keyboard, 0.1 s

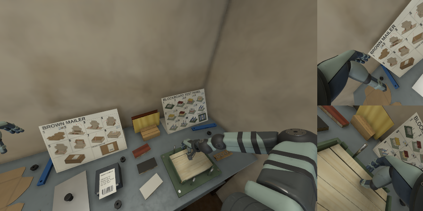R 175 653 374, -5 100 -3, -40 0 91, 32, tips 12 16 104, 19 61 105, 6 61 105, -9 35 51. L -573 359 249, 0 100 0, 38 0 -93, 81, tips 13 10 103, 18 -89 104, 3 -89 105, -11 -90 102. Base. Head -22 37. Camera 717, 0 60 80, 100 0 0

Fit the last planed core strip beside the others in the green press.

R> z4 ring -1 0 1
